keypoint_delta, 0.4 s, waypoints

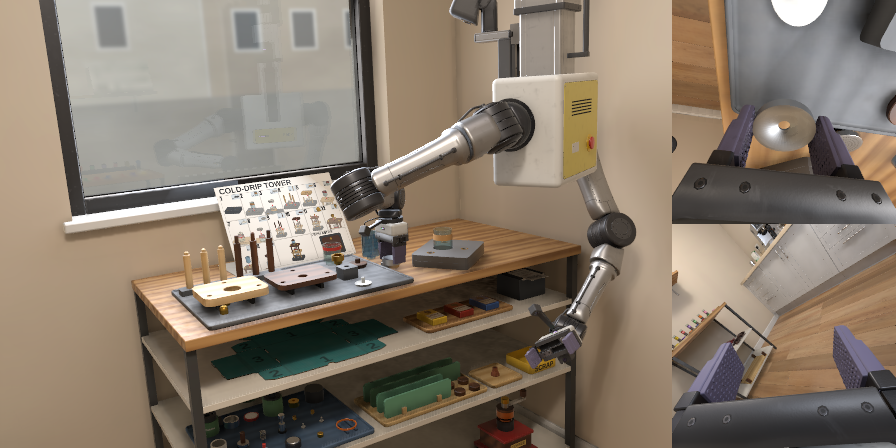R 482 662 1459, -56 -5 -82, -72 52 46, 94. L 131 475 1759, 0 100 -1, -48 0 88, 58. Base. Camera 1344, -1 21 98, 100 6 0

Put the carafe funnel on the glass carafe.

R500500501 L598448600507500493494501509 B500500500
